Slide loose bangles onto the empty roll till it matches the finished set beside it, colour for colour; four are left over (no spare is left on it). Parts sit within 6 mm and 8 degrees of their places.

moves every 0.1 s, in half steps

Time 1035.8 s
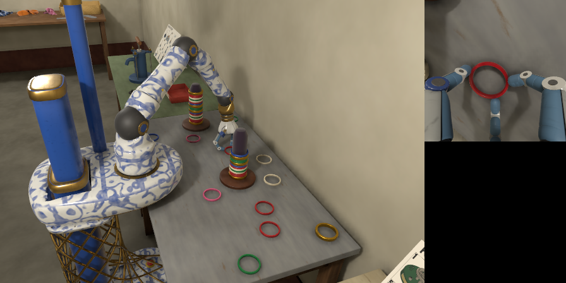C531 R523708574512598487435518574063t500445649i528517633m473516633e475584548

Rt500516500
R498504501500500500500i499498499
Ri498497499
Rt500511499
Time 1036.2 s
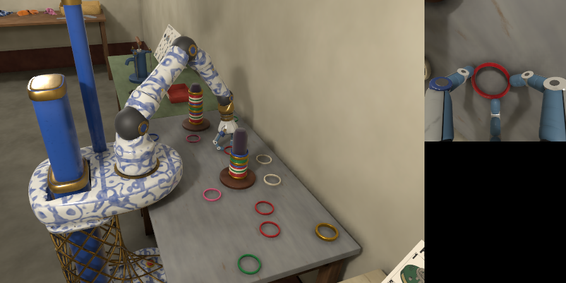C531 R523707574513598486435519574062t500449650i529518633m472516633e475584549

Rm501500499
hold
Ri497497499
R500502500
R499484498501502502500
R500460496
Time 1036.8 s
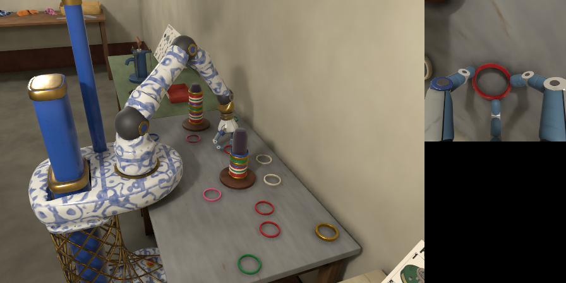C531 R523705574512598486435519574062t500452649i529519633m471518633e474583548

R499432491501504502500
R500412488501506502500t500509499m504497498
R502400483501506502500t500510499
R502398476501506502500i495497498
